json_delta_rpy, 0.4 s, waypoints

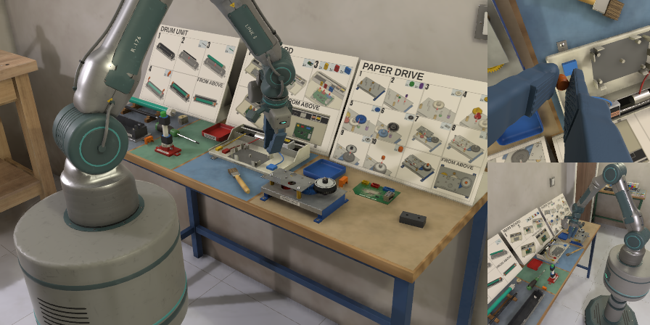R 460 -252 102, 23 17 -96, 76 59 29, 12. Base. Camera -819 -651 741, 83 31 -46, 32 -94 -6

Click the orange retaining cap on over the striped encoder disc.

{"arm": {"position": {"x": -75.2, "y": -125.1, "z": 14.5}, "rotation": {"roll": -0.5, "pitch": 0.4, "yaw": -7.8}, "grip": 0.11}}
